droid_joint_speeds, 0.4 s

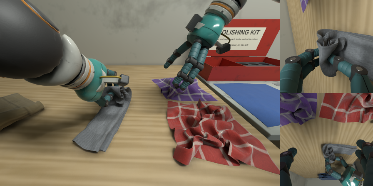R joints 61 49 -39 96 90 -82 -130, 483 -100 945, 0 50 -86, -100 -1 0, 125, tips 0 -72 145, 12 70 147, -12 70 146. L joints 108 42 -123 126 -158 66 -51, 471 90 885, 72 -11 -69, -68 12 -73, 7, tips 0 10 144, 12 -14 147, -12 -14 147. Torso joints 480. Base. Head 0 33. Camera 197 0 1055, 84 0 -54, 0 -100 0

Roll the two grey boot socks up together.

[0.00, 0.00, 0.00, 0.00, 0.00, 0.00, 0.00, 0.00, 0.000, 0.000, 0.000, 0.000, 0.000, 0.000, 0.000, 0.000, 0.000, -0.06, 0.03, -0.03, 0.06, -0.17, 0.03, 0.02, 1.00, 0.000, 0.000, 0.000, 0.000, 0.000, 0.000, 0.000, -0.002, 0.000, 0.000, 0.000, 0.000, 0.000, 0.00, 0.00]
